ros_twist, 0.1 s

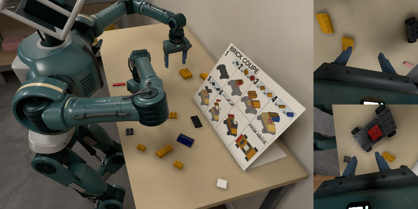R 307 35 953, 0 0 -100, 79 62 0, 54. L 452 282 975, 0 1 -100, -94 -35 -1, 78. Base. Camera 376 -737 1661, -1 73 -69, 100 1 -1

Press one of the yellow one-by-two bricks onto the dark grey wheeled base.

right_twist: {linear: {x: 0.005, y: -0.214, z: -0.028}, angular: {x: 0.02, y: -0.02, z: -1.68}}
right_gripper: {position: 0.054}
left_twist: {linear: {x: 0.000, y: 0.000, z: 0.000}, angular: {x: 0.00, y: 0.00, z: 0.00}}
left_gripper: {position: 0.078}
cmd_vel: {linear: {x: 0.000, y: 0.000}, angular: {z: 0.00}}
